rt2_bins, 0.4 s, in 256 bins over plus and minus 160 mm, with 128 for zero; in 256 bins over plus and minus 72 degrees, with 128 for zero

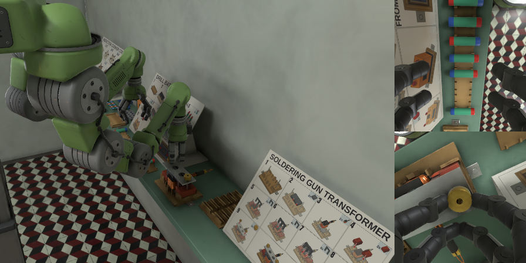R 485 85 104, 1 0 -100, 41 91 1, 18, tips 18 -17 145, 18 17 145, -18 4 146, -18 -5 146. L 442 369 154, 0 0 -100, -100 1 0, 66, tips 18 41 146, 18 -41 146, -18 -41 146, -18 41 147. Base. Camera -46 -850 787, 49 74 -47, 85 -52 6

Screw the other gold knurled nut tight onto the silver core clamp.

0 126 125 128 128 128 99 250 128 129 128 128 127 128 128 127 128 128 129 128 128 128 128 128 128 128 121 128 128 128 128 128 128 128 128 128 128 128 128 128 128 128
